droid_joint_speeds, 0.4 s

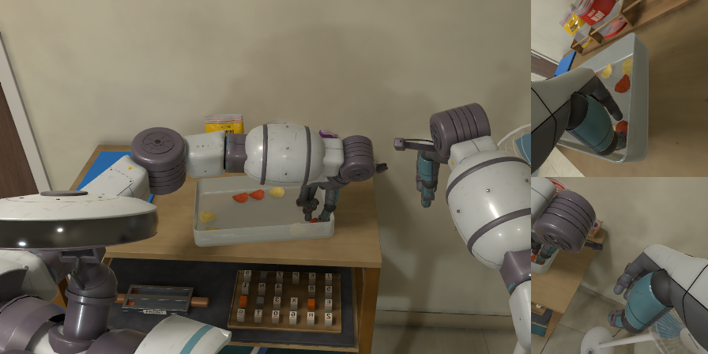R joints 142 74 -85 104 -93 74 -160, 739 -423 227, 0 0 -100, 98 20 0, 31, tips 22 32 153, 30 84 155, 6 83 154. L joints 132 -6 -100 62 78 -113 115, 803 -152 27, -25 9 -97, -53 -84 5, 12, tips 22 -35 153, 23 -81 155, 9 -54 92. Torso joints 285. Camera -256 -485 947, 75 33 -58, 38 -93 -4

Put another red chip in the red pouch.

[0.00, 0.00, 0.00, 0.00, 0.00, 0.00, 0.00, 0.74, 0.000, 0.000, 0.000, 0.000, 0.000, 0.000, 0.000, 0.000, 0.000, 0.01, -0.04, -0.02, -0.01, -0.03, -0.04, 0.02, 0.99, 0.000, -0.017, 0.000, 0.004, 0.023, 0.000, 0.000, 0.000, 0.000, 0.000]
